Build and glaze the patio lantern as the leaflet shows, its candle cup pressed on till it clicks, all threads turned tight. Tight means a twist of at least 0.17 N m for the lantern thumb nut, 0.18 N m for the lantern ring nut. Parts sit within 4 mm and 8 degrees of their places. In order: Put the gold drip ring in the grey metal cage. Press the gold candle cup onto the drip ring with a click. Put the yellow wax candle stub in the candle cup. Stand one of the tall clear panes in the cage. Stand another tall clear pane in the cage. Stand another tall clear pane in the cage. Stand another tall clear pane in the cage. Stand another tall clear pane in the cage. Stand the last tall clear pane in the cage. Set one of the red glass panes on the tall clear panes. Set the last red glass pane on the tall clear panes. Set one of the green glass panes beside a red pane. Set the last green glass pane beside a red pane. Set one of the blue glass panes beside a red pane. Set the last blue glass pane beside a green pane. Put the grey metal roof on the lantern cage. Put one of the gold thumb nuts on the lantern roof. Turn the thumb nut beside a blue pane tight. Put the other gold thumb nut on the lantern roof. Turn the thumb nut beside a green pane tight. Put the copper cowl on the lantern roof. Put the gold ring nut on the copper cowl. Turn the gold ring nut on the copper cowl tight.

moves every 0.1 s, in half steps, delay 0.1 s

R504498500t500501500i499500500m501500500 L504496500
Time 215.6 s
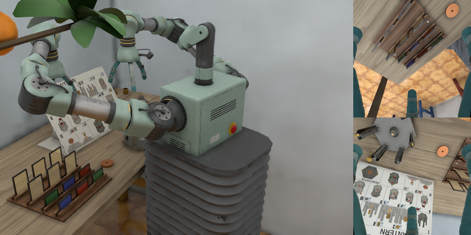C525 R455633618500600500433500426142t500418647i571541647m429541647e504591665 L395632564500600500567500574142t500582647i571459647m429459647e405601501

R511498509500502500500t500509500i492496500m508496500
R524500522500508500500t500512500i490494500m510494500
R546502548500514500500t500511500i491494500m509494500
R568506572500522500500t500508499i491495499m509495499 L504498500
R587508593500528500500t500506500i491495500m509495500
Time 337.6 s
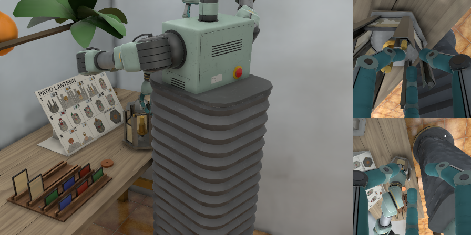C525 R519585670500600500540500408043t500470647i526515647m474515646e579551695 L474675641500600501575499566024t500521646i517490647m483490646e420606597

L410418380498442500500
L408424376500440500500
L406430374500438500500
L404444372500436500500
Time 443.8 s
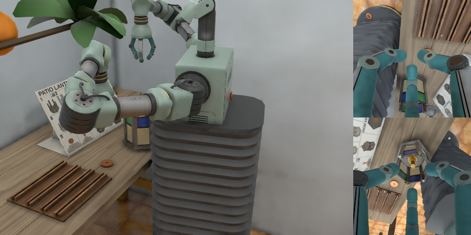C525 R464622660500600500585500448043t500470647i526515647m474515646e499585716 L439645545500600500403500478019t500518646i515491646m486491647e440603477

R502556500e498558500 L502556500e498558502
R502554500e498556500 L504554500e498556502
R502552498e498554500 L504552500e500554502
R504552498e498556500 L502552500e500556502
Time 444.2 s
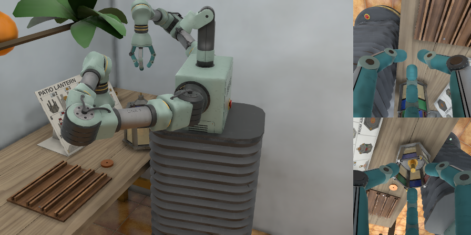C525 R464631660500600500585500448043t500470647i526515647m474515646e499594716 L439654545500600500403500477019t500518646i515491646m486491647e440613477

R502554498e498558498 L502554500e500558502
R502556500e498560498 L502556500e500560502
R502560500e498562500 L502560500e500562502
R502558500e498562500 L502558500e500562500
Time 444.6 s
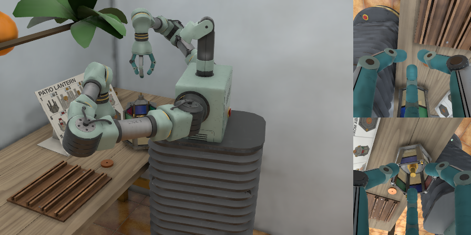C525 R464639660500600500585500448043t500470647i526515647m474515646e499603716 L439663545500600500403500477019t500518646i515491646m486491647e440621477

R502552498e498558498 L502552500e500558502
R502542498e498550496 L502542498e500552502
R502530498e498536496 L502530498
R504518500e498524498 L502518498
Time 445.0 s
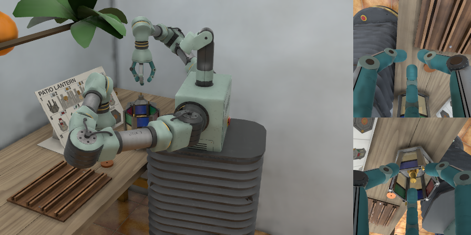C525 R464648660500600500585500448043t500470647i526515647m474515646e499612716 L439671545500600500403500478019t500518646i515491646m486491647e440630478

hold
hold
hold
hold
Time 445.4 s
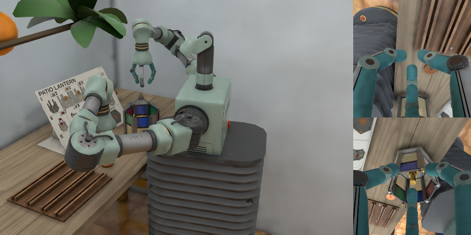C525 R465649660500600500585500448043t500470647i526515647m474515646e499615716 L439672545500600500403500478019t500518646i515491646m486491647e440633478

R499496518
R497492542500498500500
R491490584500496500500
R486496619500494500500
R484512647500492500500
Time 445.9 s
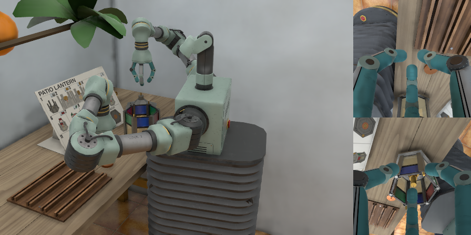C525 R464648665500600500586500448043t500470647i526515647m474515646e503615717 L439673545500600500403500478019t500518646i515491646m486491647e440633478

R483534659500490500500
R483560657500490500500
R482578651502490502500
R482590647502490502500
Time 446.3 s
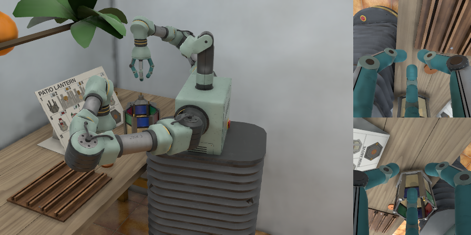C525 R461652688501600499588499452043t500470647i526515647m474515646e516619723 L439673545500600500403500478019t500518646i515491646m486491647e440633478

R484594645502490502500
R484594643502490500500
R484594641502492500500
R485590635502492500500
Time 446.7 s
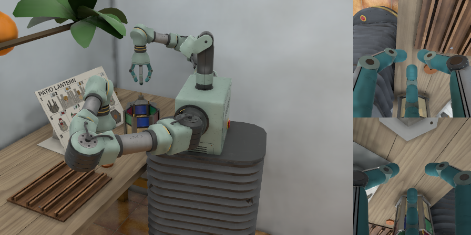C525 R458666711500600499590499457043t500470647i526515647m474515646e524627727 L439673545500600500403500477019t500518646i515491646m486491647e440633478

R486584623502492500500
R491574590
R495560556
R500540524
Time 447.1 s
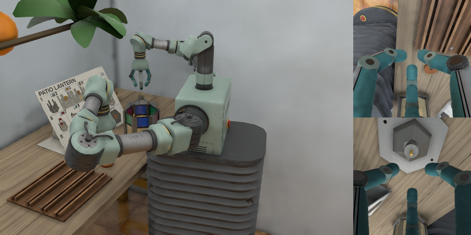C525 R456680731501600499592499461043t500470647i526515647m474515646e525633728 L439673545500600500403500477019t500518646i515491646m486491647e440633478

hold
R500504500502500502500 L502498498
hold
hold
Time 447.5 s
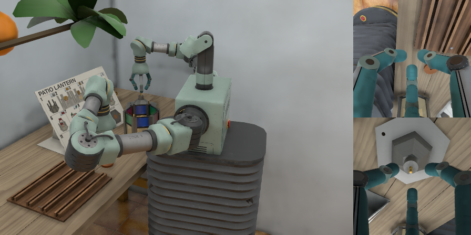C525 R455686734500600500592499461043t500470647i526515647m474515646e525635728 L439673545500600500403500478019t500518646i515491646m486491647e440633478

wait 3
R502496496
R502496494
hold
hold
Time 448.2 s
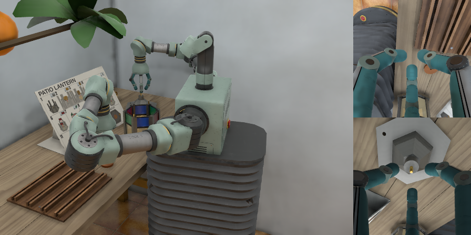C525 R455685734500600500592500461043t500470647i526515647m474515646e525635728 L439673545500600500403500478019t500518646i515491646m486491647e440633478

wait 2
R500510498
R500524496
R500540496
R500548496t500504500i496498500m503498500
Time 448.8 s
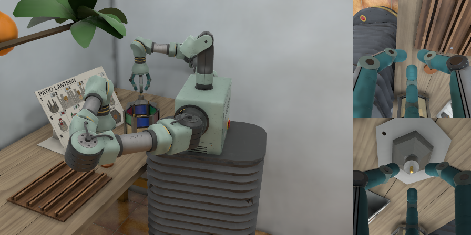C525 R455687734500600500592500462043t500470647i526515647m474515646e525636728 L439673545500600500403500478019t500518646i515491646m486491647e440633478

R500548498t500512500i490494500m510494500
R502542498t500512500i490494500
R502528498t500508500i493496500
Rt500509496i488493494m511494495
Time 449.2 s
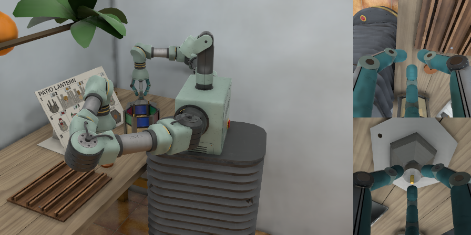C525 R455694734500600500592500461027t500479647i519511647m481511647e525638729 L439673545500600500403500478019t500518646i515491646m486491647e440633478

Rt500521488i474485482m524486483
Rt500530480i464479469m534480471
R502500498t500527484i468481475m530482477
Rt500523487i472483480m525485482
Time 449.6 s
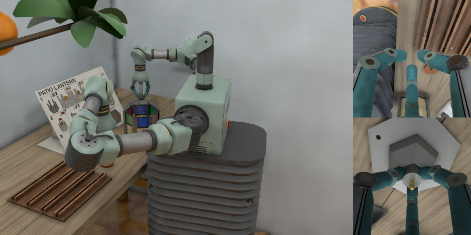C525 R455696734500600500592500461021t500481646i516510646m484509645e526639729 L439673545500600500403500478019t500518646i515491646m486491647e440633478

Rt500526484i468480475m530482477
Rt500530480i465478469m533480471
Rt500533477i462477464m536478467
hold
R502494496
R502478496i462476465
R502456496
R503432490500506500500t500529481i465478470m533479472
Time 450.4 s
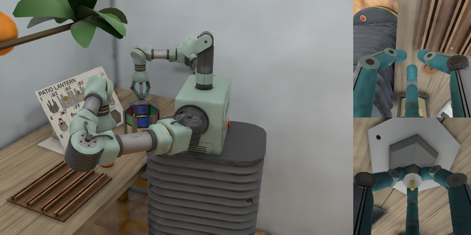C525 R455696734500600500592499461020t500482645i516510645m485510645e526639729 L439673545500600500403500477019t500518646i515491646m486491647e440633478

R506410480500516502500t500532478i462476465m536478467
R516388457500538500500
R524376434500560500500
R533370410500580500500
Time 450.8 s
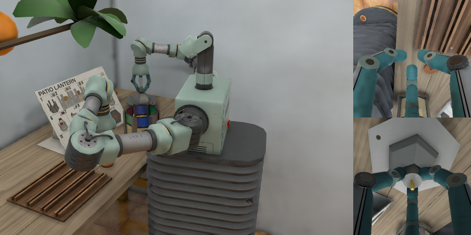C525 R456686732500600500589500455020t500482645i516510645m485510645e526636728 L439673545500600500403500478019t500518646i515491646m486491647e440633478

R539372391500592500500
R546384377500598500500e500462494
R549396366500598500500e489460491
R554412356500598498500e481464490
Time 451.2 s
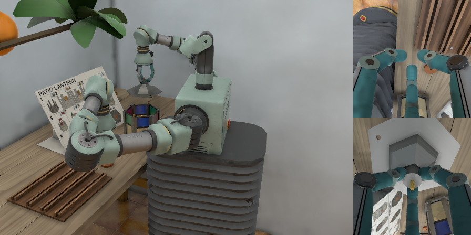C525 R462665715499600500556500417020t500482645i516510645m485510645e527631728 L439673545500600500403500478019t500518646i515491646m486491647e440633478

R557424350500596498500e471468490
R556434354500592498500e461472489
R552440362498586500500e455466484
R543452389498570500500e457470484
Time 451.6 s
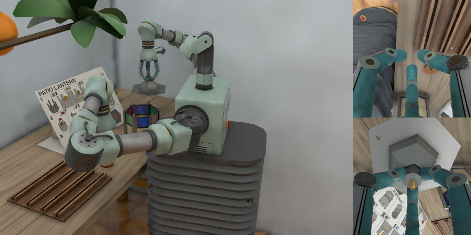C525 R470654692500600501508501400020t500482645i516510645m485510645e524626726 L439673545500600500403500478019t500518646i515491646m486491647e440633478

R533462416498552500500i463475464m536477467e463476487
R520476449498532498500e475486492
Re484490495
hold
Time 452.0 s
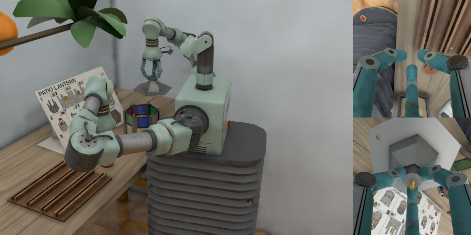C525 R474649680500600500480500402020t500482645i516510645m485509645e519622725 L439673545500600500403500478019t500518646i515491646m486491647e440633478

hold
hold
hold
R498494478
R494494455
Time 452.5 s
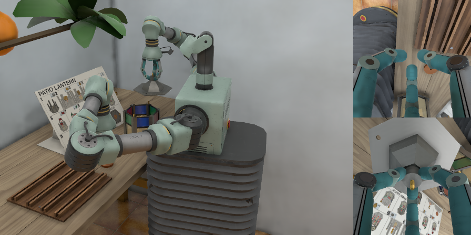C525 R475649679500600500479500402020t500482645i516510645m485509645e518621724 L439673545500600500403500478019t500518646i515491646m486491647e440633478

R486494423
R480494398
R476494380
R474494371
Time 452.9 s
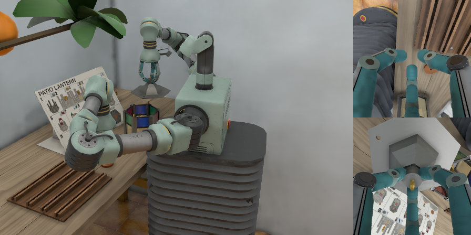C525 R472649668500600500479500402020t500482645i516510645m485509645e510620722 L439673545500600500403500477019t500518646i515491646m486491647e440633478

R475494369
R476496372
R478496376
R479498384
